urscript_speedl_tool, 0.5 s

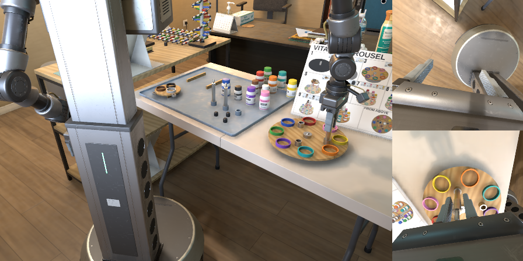R 429 552 929, 1 100 0, -65 1 -76, 26. L -507 789 1140, 4 100 8, 95 -2 -30, 110. Base. Camera 1373, -2 51 86, 100 3 0

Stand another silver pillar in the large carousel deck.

speedl(in_tool([-0.025, -0.004, -0.102, 0.00, 0.00, 0.00]), a=5) # right
rq_move(195) # right
speedl(in_tool([0.000, 0.000, 0.000, 0.00, 0.00, 0.00]), a=5) # left
rq_move(0) # left
set_base([0.000, 0.000, 0.000])
